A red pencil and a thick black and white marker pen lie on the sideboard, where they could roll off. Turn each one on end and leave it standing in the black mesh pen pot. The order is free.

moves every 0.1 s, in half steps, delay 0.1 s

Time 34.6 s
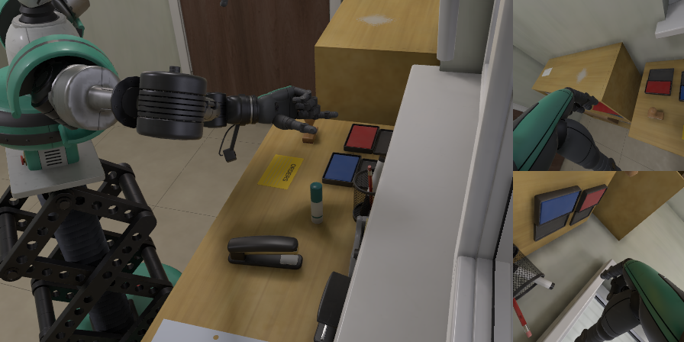C536 R520642482588502452546524585069t516488623i515603625m506543574r490541566l478539559e462588414 L489598553500600500409500459096t515512623i521394624m504394625r487393622l472396602e413575605

hold
hold
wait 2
R500500500500500502500
hold
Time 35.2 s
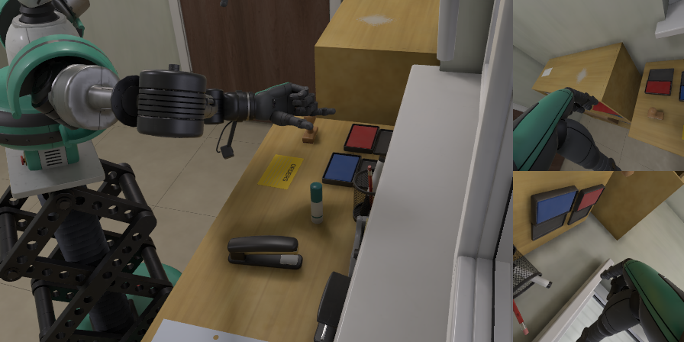C536 R520641483588502452546524585070t515488623i515603625m506543574r490541566l478539559e462587414 L489598553500600500409500459096t515512623i521394624m504394625r487393622l472396602e413575605

R500498500500500500500
hold
hold
hold
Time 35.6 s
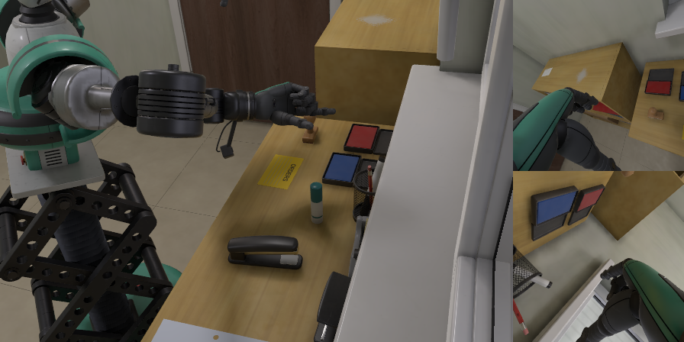C536 R520640483588503452546524585070t515488623i515603625m506543574r490541566l478539559e462587414 L489598553500600500409500459096t515512623i521394624m504394625r487393622l472396602e413575605

hold
hold
hold
hold
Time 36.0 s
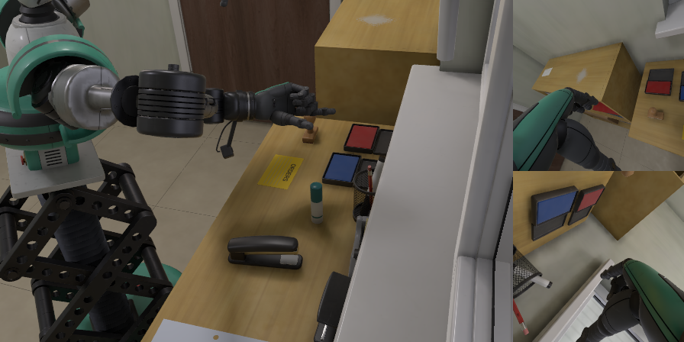C536 R520641483588503452546524585071t515488623i515603625m506543574r490541566l478539559e462587414 L489598553500600500409500459096t515512623i521394624m504394625r487393622l472396602e413575605

hold
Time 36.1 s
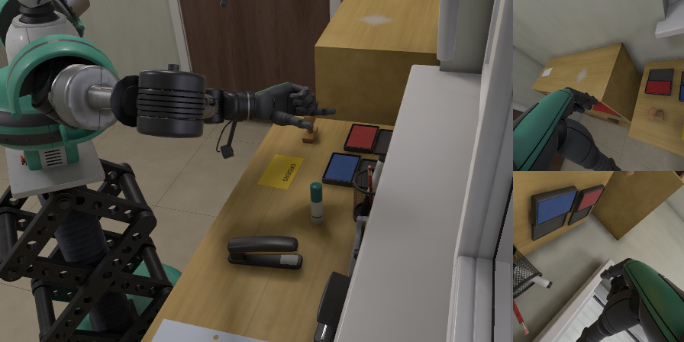C536 R520641483588503452546524585071t515488623i515603625m506543574r490541566l478539559e462587414 L489598553500600500409500459096t515512623i521394624m504394625r487393622l472396602e413575605

hold
hold
hold
hold
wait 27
done
